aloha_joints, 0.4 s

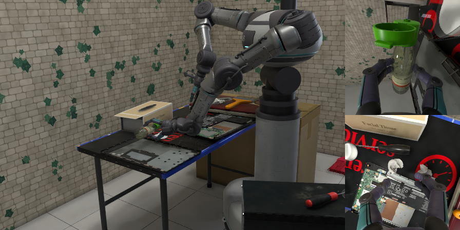R joints 116 49 21 135 40 54 35, 265 -235 113, 32 -13 -94, -37 -93 0, 38, tips 0 -26 96, 8 24 97, -8 24 97. L joints 64 -17 14 41 -13 53 -18, 463 -41 53, 90 -40 -19, -15 13 -98, 26, tips 0 19 96, 8 -18 96, -8 -19 96. Torso joints 109. Camera 496 1155 448, -10 -96 -28, -99 11 -4
[1.115, -0.291, 0.249, 0.721, -0.228, 0.926, -0.321, 0.31, 0.000, 0.019, 0.096, 0.008, -0.018, 0.096, -0.008, -0.019, 0.096, 2.017, 0.854, 0.367, 2.356, 0.691, 0.934, 0.607, 0.46, 0.000, -0.026, 0.096, 0.008, 0.024, 0.097, -0.008, 0.024, 0.097, 0.109]

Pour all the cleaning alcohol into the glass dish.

[1.105, -0.279, 0.289, 0.707, -0.260, 0.920, -0.429, 0.13, 0.000, 0.007, 0.092, 0.008, -0.009, 0.094, -0.008, -0.009, 0.093, 2.012, 0.853, 0.369, 2.354, 0.688, 0.934, 0.610, 0.47, 0.000, -0.026, 0.096, 0.008, 0.025, 0.097, -0.008, 0.024, 0.096, 0.110]
